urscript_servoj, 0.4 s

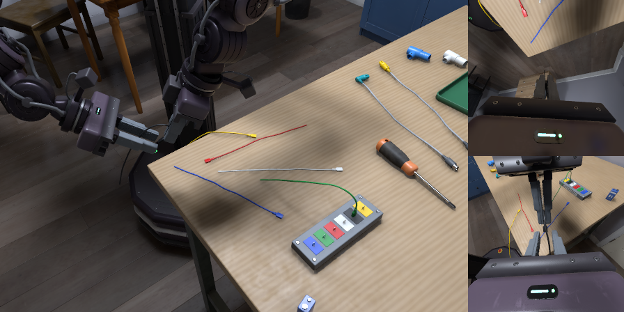R joints 70 4 -75 56 -63 24 -150, 505 183 135, -27 77 -58, 95 33 0, 24. L joints 64 67 -62 106 -71 8 55, 491 222 148, 16 -47 -87, 95 32 0, 4. Torso joints 724. Camera 951 473 605, -67 -19 -72, -23 97 -4
servoj([1.2250, 0.0755, -1.3062, 0.9848, -1.0945, 0.4230, -2.6107]) # right
rq_move(200) # right
servoj([1.1088, 1.1744, -1.0891, 1.8489, -1.2384, 0.1480, 0.9647]) # left
rq_move(247) # left
set_torso([0.724])

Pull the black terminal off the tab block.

servoj([1.2219, 0.0518, -1.3141, 0.9681, -1.0819, 0.4172, -2.6060]) # right
rq_move(255) # right
servoj([1.1093, 1.1741, -1.0893, 1.8487, -1.2388, 0.1472, 0.9639]) # left
rq_move(255) # left
